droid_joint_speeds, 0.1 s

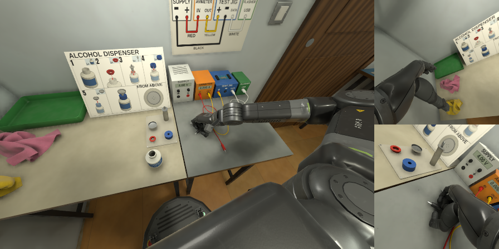R joints 87 76 -107 128 46 -41 55, 398 -247 -5, -3 10 -99, 95 30 0, 15, tips 17 26 106, 17 68 107, 7 44 74, -10 40 66, -21 39 60. L joints 122 52 -55 76 77 -115 20, 461 384 480, 0 0 -100, -100 0 0, 96, tips 15 12 123, 21 -106 124, 4 -106 125, -13 -107 122, -28 -104 102. Torso joints 250. Base. Head -24 48. Camera 102 -32 512, 55 -27 -79, -40 -92 3

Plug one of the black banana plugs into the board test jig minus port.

[0.00, -0.01, 0.00, -0.01, 0.00, 0.00, 0.00, 0.91, 0.000, 0.000, 0.000, 0.000, 0.000, 0.000, 0.000, 0.000, 0.000, 0.000, 0.000, 0.000, 0.000, 0.000, 0.000, 0.00, 0.00, 0.00, 0.00, 0.00, 0.00, 0.00, 0.00, 0.000, 0.000, 0.000, 0.000, 0.000, 0.000, 0.000, 0.000, 0.000, 0.000, 0.000, 0.000, 0.000, 0.000, 0.000, 0.000, 0.000, 0.000, 0.00, 0.00, 0.00]
